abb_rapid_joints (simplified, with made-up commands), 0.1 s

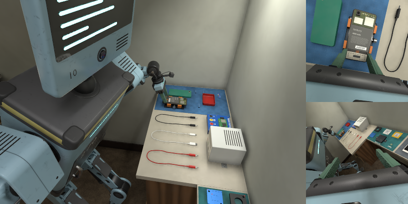R joints 30 80 26 120 -41 77 -22, 368 -300 1139, 14 85 -51, 89 -34 -31, 110. L joints -19 27 65 134 -118 93 -6, 210 550 844, 36 7 -93, 19 -98 0, 59. Torso joints 401. Base. Camera 485 -392 1567, -28 74 -61, 94 35 0
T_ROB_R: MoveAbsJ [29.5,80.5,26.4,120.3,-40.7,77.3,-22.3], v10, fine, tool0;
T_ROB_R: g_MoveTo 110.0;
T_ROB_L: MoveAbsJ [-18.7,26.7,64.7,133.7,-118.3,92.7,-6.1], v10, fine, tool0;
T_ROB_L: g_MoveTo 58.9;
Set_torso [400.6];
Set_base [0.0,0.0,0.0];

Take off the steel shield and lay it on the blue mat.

T_ROB_L: MoveAbsJ [-18.7,26.9,64.9,133.8,-118.0,92.9,-5.9], v10, fine, tool0;
T_ROB_L: g_MoveTo 46.0;
